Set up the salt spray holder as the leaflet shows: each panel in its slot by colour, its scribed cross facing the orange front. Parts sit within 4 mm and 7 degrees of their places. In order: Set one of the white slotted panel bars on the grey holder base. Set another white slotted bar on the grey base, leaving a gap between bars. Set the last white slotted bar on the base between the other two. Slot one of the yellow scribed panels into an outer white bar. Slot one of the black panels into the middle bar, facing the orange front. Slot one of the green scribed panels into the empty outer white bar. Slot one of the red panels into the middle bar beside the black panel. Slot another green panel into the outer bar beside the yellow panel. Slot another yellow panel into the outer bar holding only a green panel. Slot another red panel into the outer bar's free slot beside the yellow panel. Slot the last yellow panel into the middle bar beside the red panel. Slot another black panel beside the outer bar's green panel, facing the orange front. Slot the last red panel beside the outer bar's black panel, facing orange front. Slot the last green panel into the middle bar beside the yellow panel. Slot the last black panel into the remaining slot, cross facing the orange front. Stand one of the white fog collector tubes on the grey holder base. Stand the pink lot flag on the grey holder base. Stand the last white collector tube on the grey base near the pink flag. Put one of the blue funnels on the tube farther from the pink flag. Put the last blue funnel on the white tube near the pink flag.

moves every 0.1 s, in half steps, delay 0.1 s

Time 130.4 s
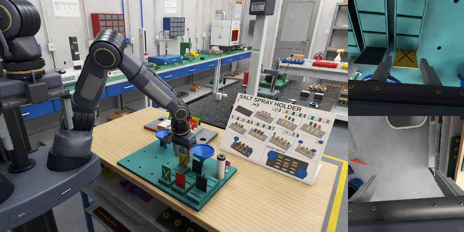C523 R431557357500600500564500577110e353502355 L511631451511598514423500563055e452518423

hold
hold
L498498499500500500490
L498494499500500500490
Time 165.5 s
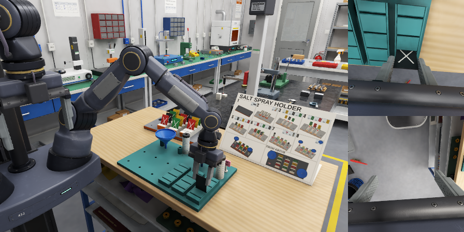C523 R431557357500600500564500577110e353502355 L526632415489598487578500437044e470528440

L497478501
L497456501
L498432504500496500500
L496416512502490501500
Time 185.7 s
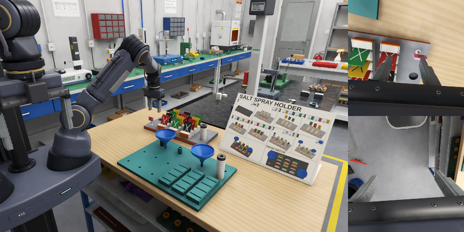C523 R431557357500600500564500577110e353502355 L475616546500600500413500550056e462524476

L573488389498474499500
L572494391498474499500e500488428
L570496390500474500500e508498427
L571498389500474500500e510504426
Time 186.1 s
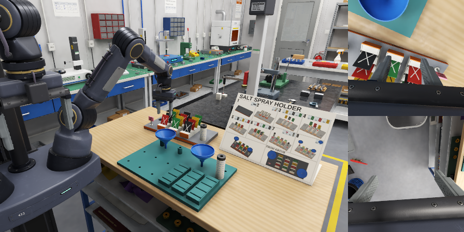C523 R431557357499600500564500577110e353502355 L492612521500600501405500530056e460518457

L570498390498474499500e511510429
L571498393498474499500
L571498393498474499500
L571498393500474500500
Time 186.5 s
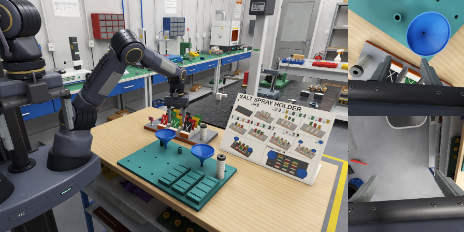C523 R431557357499600500564500577110e353502355 L506612501500600500401500514056e462520445

L570498390500474500500
L569500392498474499500e516534436
L568500396498476499500e518538441
L569500397498476499500e517540448
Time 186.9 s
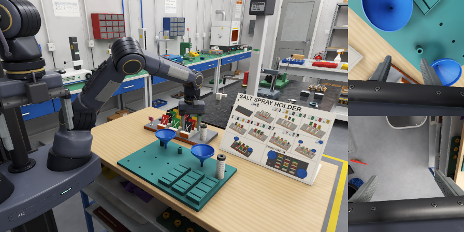C523 R431557357500600500564500577110e353502355 L521612478500600500400500495056e465526431

L569500397499476497500e516544454
L566502399501476498500
L559504407500478500500
L554506416498480499500
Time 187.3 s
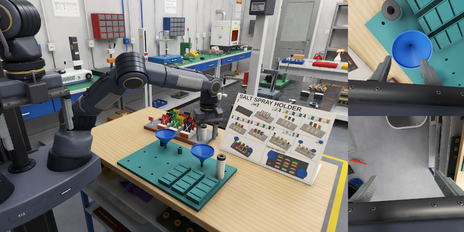C523 R431557357500600500564500577110e353502355 L536613456500600501403500477056e469535421

L546510432498482499500
L532514449498488499500
L516512475501494498500
L504504488
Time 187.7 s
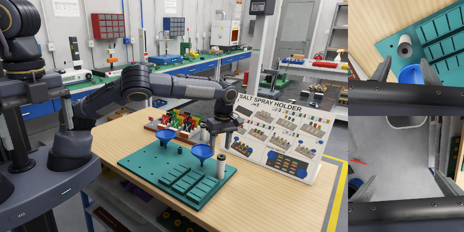C523 R431557357500600500564500577110e353502355 L546615441499600500406500466056e473543418

L499498497
L497496501498500499500
L497498501
L497510501
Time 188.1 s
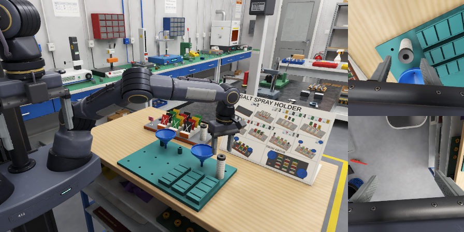C523 R431557357500600500564500577110e353502355 L547616440500600500406500465056e473544417

L498528499
L498540499
L497544501e510526490
L497536501
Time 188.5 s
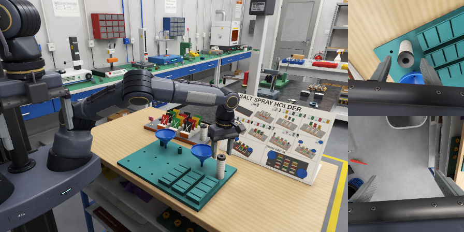C523 R431557357500600500564500577110e353502355 L548623440500600500406500465056e475547416

L497522501
L497510501500500500460
L497502501500500500460
L498498499500500500460
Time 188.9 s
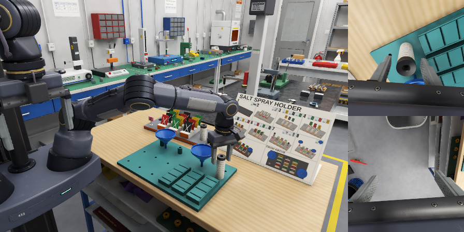C523 R431557357500600500564500577110e353502355 L547627440500600500406500465056e475549416

hold
hold
L497498501500500500460
L497498501500500500466
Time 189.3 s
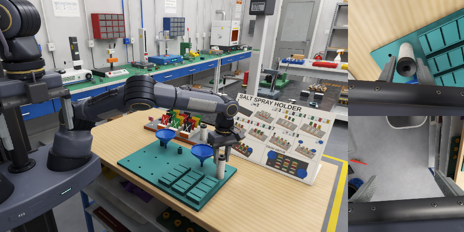C523 R431557357500600500564500577110e353502355 L548627440500600500406500465034e475549416

hold
L497484501
L497460501
L495428504
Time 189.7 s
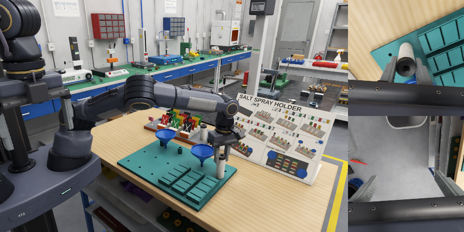C523 R431557357499600500564500577110e353502355 L548626440500600500406500465033e475549416

L489400512
L482384529
L473390551500498500500e477448526
L461412577e479454527
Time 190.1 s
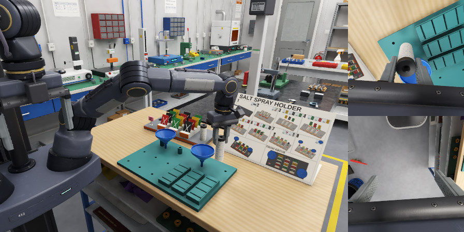C523 R431557357499600500564500577110e353502355 L545603446500600500407500464033e470537421

L449442600500498500500e480456533
L443472610e483462536
L441488618e487468541
L442496616500498500500e493476542
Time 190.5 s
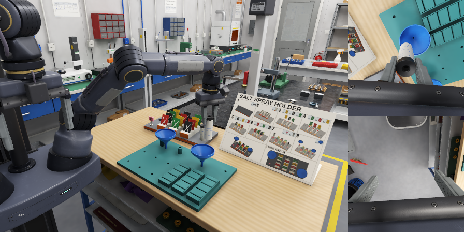C523 R431557357499600500564500577110e353502355 L535595465500600500407500463033e467529426

L439498617
L439498617502498501500
L439498617502498501500
L440498620
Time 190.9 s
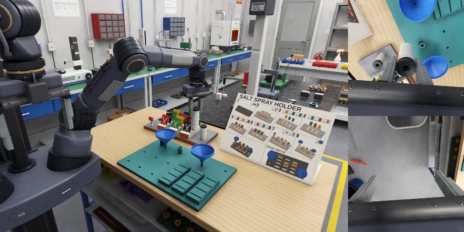C523 R431557357499600500564500577110e353502355 L523595490500600500407500462033e466524436

L442498616500498500500e507498558
L439498617e510504562
L440498615e508506566
L439496617501498498500e507510572
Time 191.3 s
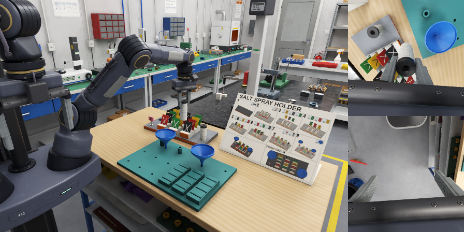C523 R431557357500600500564500577110e353502355 L510595518500600500408500461033e467524453

L440496620
L441496618
L439498617502498501500
L439498617
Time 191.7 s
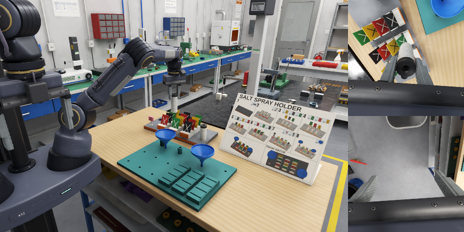C523 R431557357500600500564500577110e353502355 L498595543500600500408500460033e468528471

L439498617500498500500
L440506615501498498500e498552597
L443522610
L452546594503498499500
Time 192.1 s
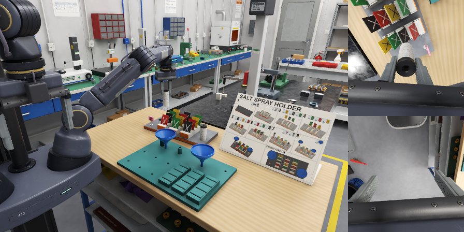C523 R431556357500600500564500577110e353502355 L486597566500600500409500459033e468538490

L460568574
L473582549
L483590532500498500500
L491580518
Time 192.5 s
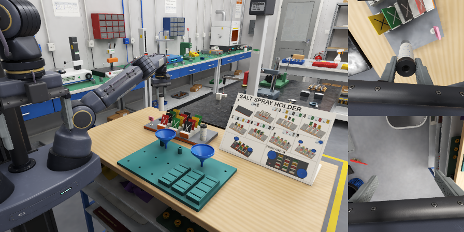C523 R431556357500600500564500577110e353502355 L480613579500600500409500458033e467549502

L494566506
L497542501
L498516499
hold
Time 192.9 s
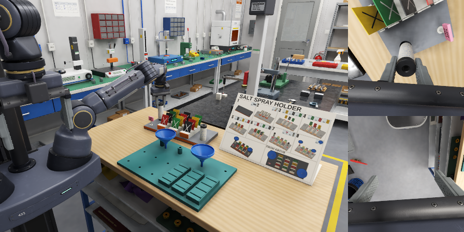C523 R431557357500600500564500577110e353502355 L480623580500600500409500458033e468553503

hold
L499502497
L499508497e507510495
L499512497503500499500
L498512499
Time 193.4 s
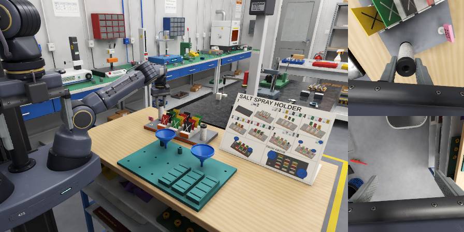C523 R431556357500600500564500577110e353502355 L480625580500600500409500458033e469554502

L496518498
L498522499
L498520499
hold
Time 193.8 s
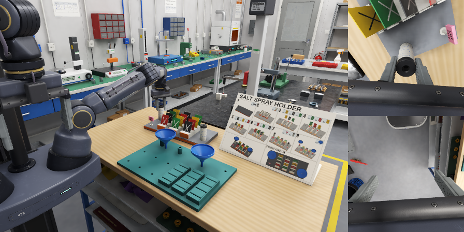C523 R431557357500600500564500577110e353502355 L480626579500600502409501458033e470555502

hold
hold
L498506499
L497494501
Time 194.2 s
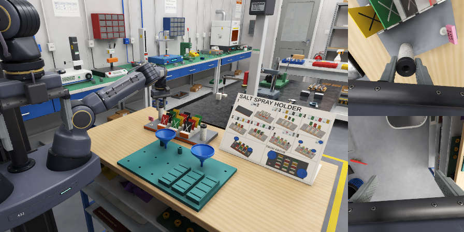C523 R431557357500600500564500577110e353502355 L480626579500600502409501458033e470555502

L497482501
L495474502
L495478502500500500500
hold
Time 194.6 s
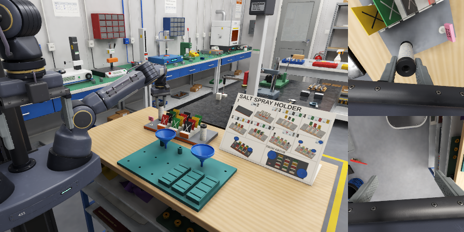C523 R431556357500600500564500577110e353502355 L480623580500600501409501458033e469553502

hold
hold
L499502497
L498506495
